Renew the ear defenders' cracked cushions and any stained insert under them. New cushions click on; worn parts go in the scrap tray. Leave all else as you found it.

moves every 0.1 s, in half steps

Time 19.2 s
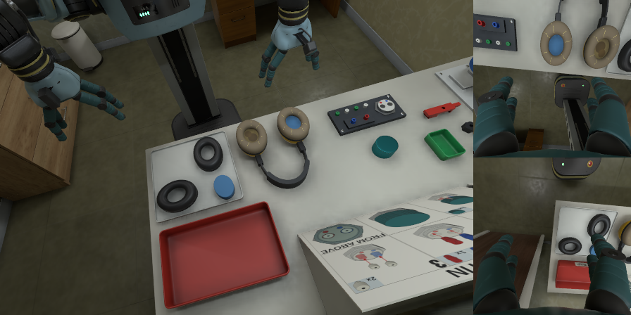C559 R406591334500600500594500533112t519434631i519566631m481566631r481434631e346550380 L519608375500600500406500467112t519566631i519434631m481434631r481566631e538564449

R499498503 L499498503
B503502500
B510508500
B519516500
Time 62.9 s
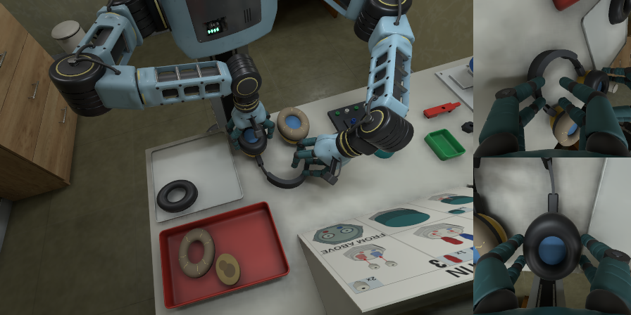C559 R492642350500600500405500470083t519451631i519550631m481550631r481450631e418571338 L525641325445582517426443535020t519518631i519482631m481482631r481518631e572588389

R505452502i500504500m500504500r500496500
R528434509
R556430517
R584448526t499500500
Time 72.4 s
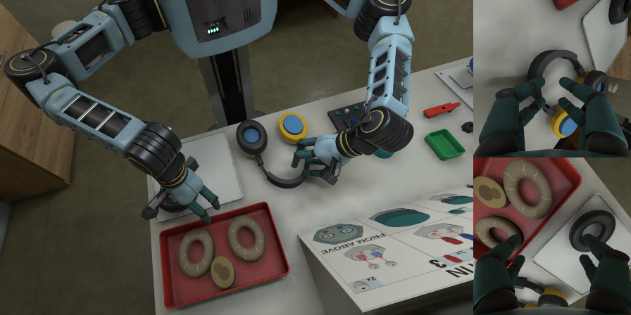C559 R455630299501600497421502561091t519447631i519553631m481553631r481447631e394570344 L525640325446582518426443535020t519518631i519482631m481482631r481518631e571588389

R422506550506584499500
R424508550504584500500
R432512544504578500500
R444522536504566500500
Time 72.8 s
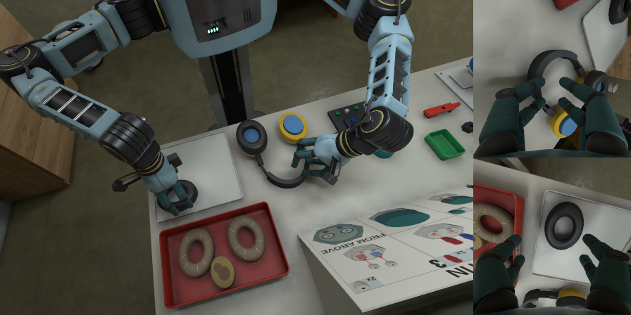C559 R442632307501600498459502591091t519447631i519553631m481553631r481447631e381571352 L525640325446582518426443535020t519518631i519482631m481482631r481518631e571588389

R461534526504544500500
R477542517e482508514
R489534509e495502504 Lm500475503
hold
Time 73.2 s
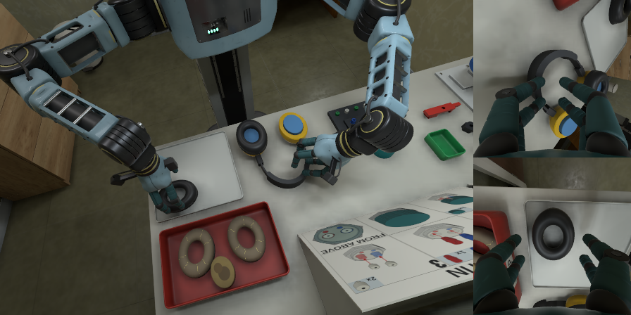C559 R438638310500600500472500596091t519447631i519553631m481553631r481447631e377573355 L525641325446582518426443535020t519518631i519482631m481482631r481518631e571588389

hold
hold
hold
R498514501
R495530502
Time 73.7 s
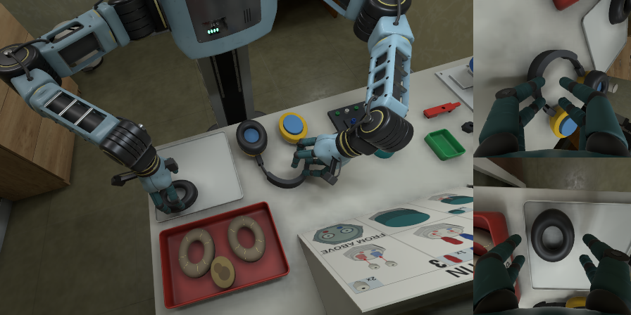C559 R438639310500600500472500596091t519447631i519553631m481553631r481447631e377573355 L525641325446582517426443535020t519518631i519482631m481482631r481518631e571588389

R495540502500498500500
R496542502
R498540501
R501536502
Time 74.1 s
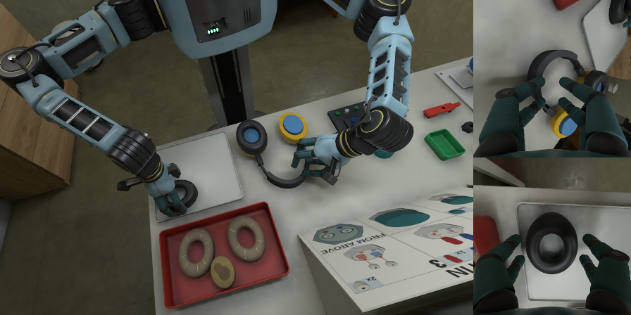C559 R437647311500600500471500596091t519447631i519553631m481553631r481447631e377575355 L525641325446582518426443535020t519518631i519482631m481482631r481518631e571588389

R501524502
Lm500475502
hold
Rt500506500i500495500m500495500r500507500
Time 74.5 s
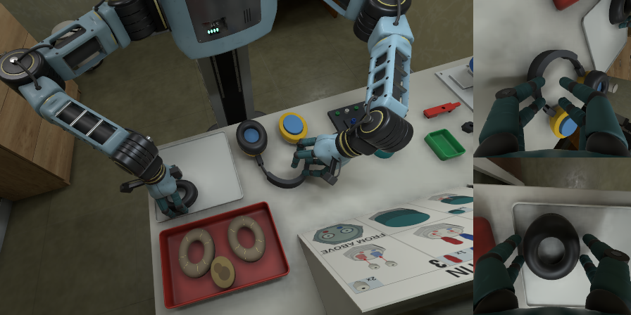C559 R437649311500600500471500596090t519447631i519553631m481553631r481447631e377576355 L525641325446582518426443535020t519518631i519482631m481482631r481518631e571588389

Rt500512500i500489500m500488500r500513500
Rt500512500i500489500r500513500
Rt500501500i500490500m500501500r500501500 Lm500476503
Rt500502500i500497500m500495500r500505500
Lm500476504
R503498501
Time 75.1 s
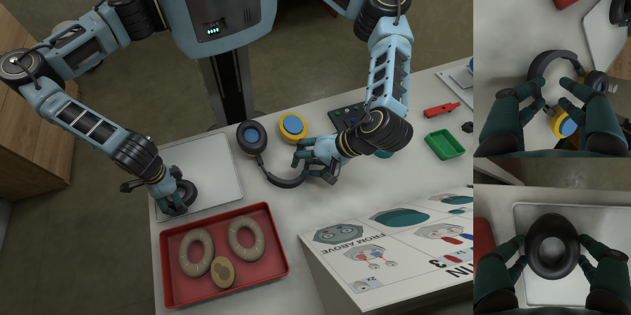C559 R437649311500600500471500596077t519454631i519547631m481547631r481454631e377576355 L525641325446582517426443535020t519518631i519482631m481481631r481518631e571588389

R503488501r500505501
R503476501
R500464500
R500456500
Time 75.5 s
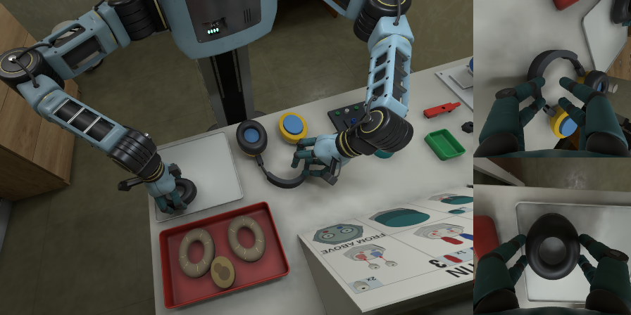C559 R437646311500600500471500596076t519455631i519547631m481547631r481455631e376575355 L525641325446582518426443535020t519518631i519482631m481482631r481518631e571588389

R500454500
R501458502
R503470501
R503484501
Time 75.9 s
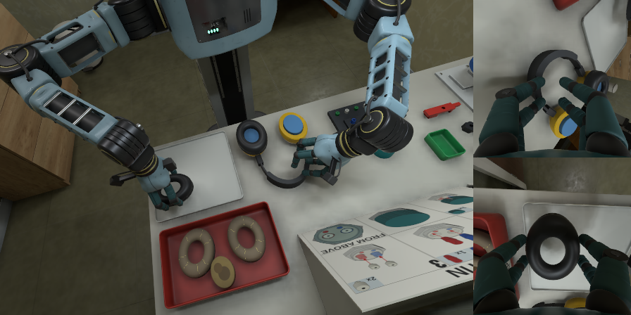C559 R437638311501600500471500596075t519455631i519547631m481547631r481455631e376574356 L525641325446582517426443535020t519518631i519482631m481482631r481518631e571588389

hold
Lm500476504
hold
R505498502
R520482511
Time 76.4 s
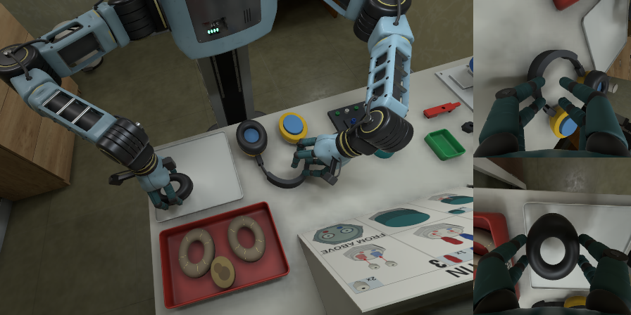C559 R437638311500600500471500596075t519455631i519546631m481547631r481455631e376574356 L525641325446582517426443535020t519518631i519482631m481482631r481518631e571588389

R540464521
R564454535500492500500
R579454544500482500500e538476472
R585470547500468500500e545474469
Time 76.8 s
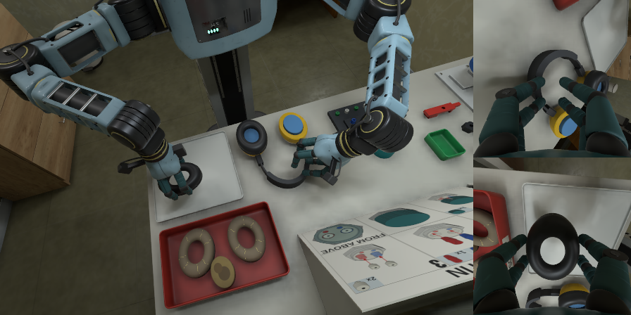C559 R446631316500600500467500594074t519455631i519546631m481546631r481456631e380571353 L525641325446582518426443535020t519518631i519482631m481482631r481518631e571588389

R585484547500458500500e551482466
R585494547500454500500e557486466
R585498547500452500500
R587500547502452499500
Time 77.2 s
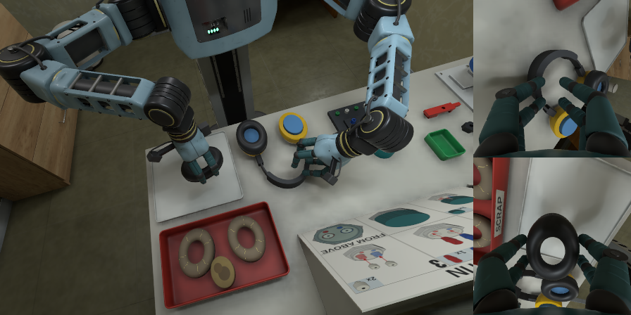C559 R461629324499600499443500582074t519456631i519546631m481546631r481456631e389568347 L525641325446582518426443535020t519518631i519482631m481482631r481518631e571588389

R587500547502452499500
R585500547502452499500
R585500547499452498500
R585500547499452498500
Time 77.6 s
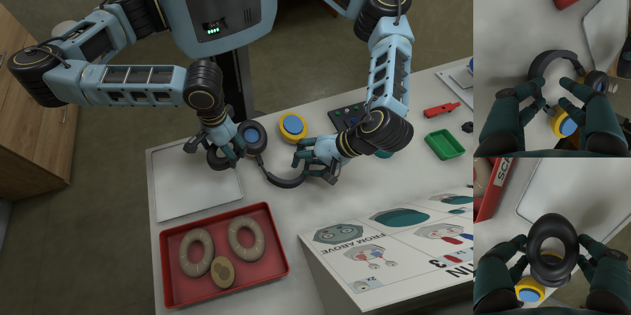C559 R476629332499600500422500562074t519456631i519546631m481546631r481456632e401567342 L525641325446582518426443535020t519518631i519482631m481482631r481518631e571588389

R584500546500454500500
R584500546502454499500
R585500547502452499500
R585500547501452497500e583498494
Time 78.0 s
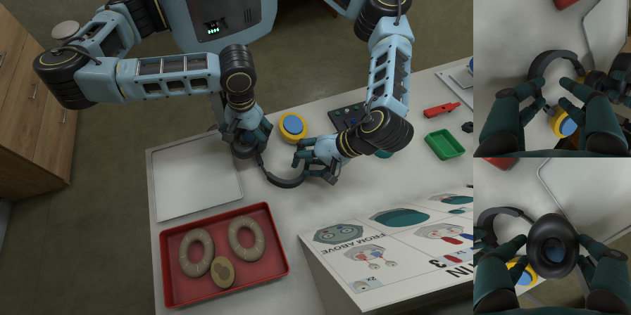C559 R491629340499600500407499537074t519456631i519546631m481546631r481456632e416567339 L525641325446582517426443535020t519518631i519482631m481482631r481518631e571588389

R585500547499452498500e585496499
R584500546499452498500e585498504
R584500546499452498500
R584500546501452497500
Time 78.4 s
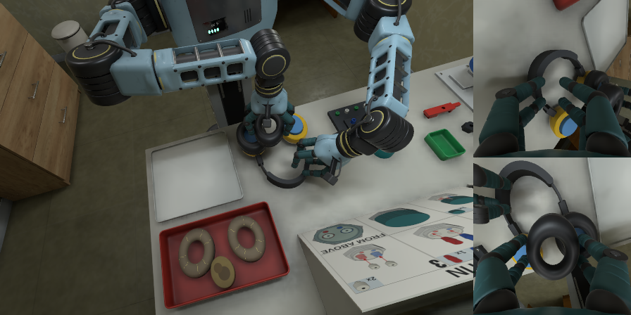C559 R506629349499600500400499508074t519456631i519546631m481546631r481456632e432566339 L525641325446582517426443535020t519518631i519482631m481482631r481518631e571588389

R582500546501454497500
R573502542499456498500 Lm500475503
R561506534499460498500
R543520522499474498500
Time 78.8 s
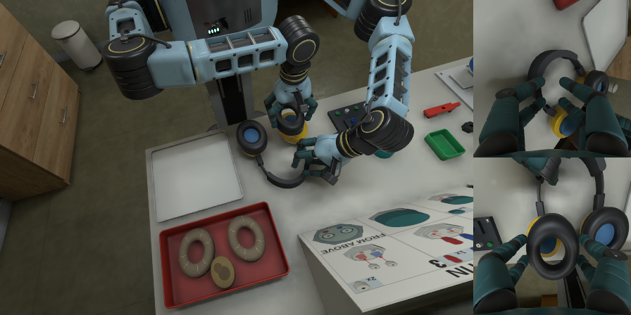C559 R520629356499600500402499481074t519456631i519546631m481546631r481456632e445568342 L525641325445582517426443535020t519518631i519482631m481482631r481518631e571588389

R526534515
R511538506
R503534503
R500530500
